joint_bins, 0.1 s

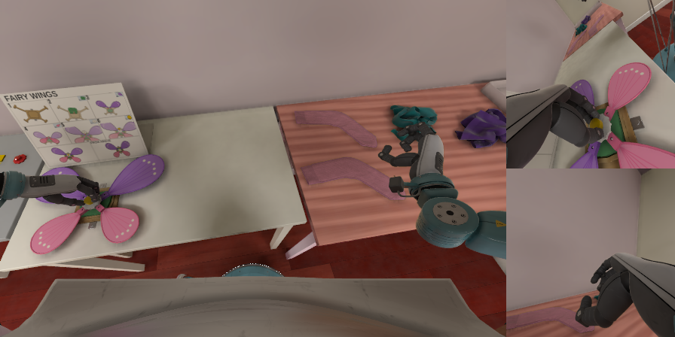R joints 42 83 -80 137 -42 -75 153, 468 -344 196, 79 20 -57, 55 -64 54, 17, tips 17 25 106, 17 70 108, 6 44 74. L joints -15 66 14 89 105 -65 -77, 370 482 47, 0 0 -100, -53 85 1, 17, tips 15 -29 125, 24 -61 125, 6 -62 125. Torso joints 228. Base. Head 0 60. Camera 168 0 574, 50 0 -87, 0 -100 0

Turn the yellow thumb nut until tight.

128 128 128 128 128 128 128 45 128 128 128 128 128 128 128 128 128 160 126 103 114 123 102 99 6 128 128 128 128 128 128 128 128 128 128 128 128 128 128 128
